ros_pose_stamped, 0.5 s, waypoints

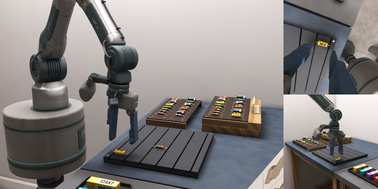R 332 -398 53, -11 6 -99, -92 38 13, 56. Camera 392 -1283 394, 3 97 -23, 100 -3 -1
pose: {position: {x: 0.3322, y: -0.3975, z: 0.0526}, orientation: {x: 0.553, y: -0.830, z: -0.057, w: 0.031}}
gripper: {position: 0.0564}

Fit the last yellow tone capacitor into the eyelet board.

pose: {position: {x: 0.3257, y: -0.4134, z: 0.0366}, orientation: {x: 0.552, y: -0.832, z: -0.054, w: 0.036}}
